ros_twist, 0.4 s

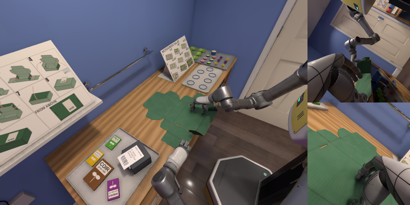R 522 -46 26, 0 0 -100, 100 3 0, 53, tips 13 16 134, 24 85 136, 7 86 136, -12 87 132. L 472 277 42, 28 -64 -72, 20 77 -61, 37, tips 14 -24 134, 24 -77 135, 6 -78 135, -11 -78 131. Base. Camera 346 639 762, 46 -55 -69, -80 -60 -5

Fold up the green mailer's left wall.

right_twist: {linear: {x: -0.002, y: 0.002, z: -0.026}, angular: {x: 0.00, y: 0.00, z: 0.00}}
right_gripper: {position: 0.053}
right_thumb: {thumb_x: 0.000, thumb_y: 0.000, thumb_z: 0.000}
right_index: {index_x: 0.000, index_y: 0.000, index_z: 0.000}
right_middle: {middle_x: 0.000, middle_y: 0.000, middle_z: 0.000}
right_ring: {ring_x: 0.000, ring_y: 0.000, ring_z: 0.000}
left_twist: {linear: {x: 0.005, y: -0.011, z: -0.077}, angular: {x: 0.00, y: 0.00, z: 0.00}}
left_gripper: {position: 0.037}
left_thumb: {thumb_x: 0.000, thumb_y: 0.000, thumb_z: 0.000}
left_index: {index_x: 0.000, index_y: 0.000, index_z: 0.000}
left_middle: {middle_x: 0.000, middle_y: 0.000, middle_z: 0.000}
left_ring: {ring_x: 0.000, ring_y: 0.000, ring_z: 0.000}
cmd_vel: {linear: {x: 0.000, y: 0.000}, angular: {z: 0.000}}
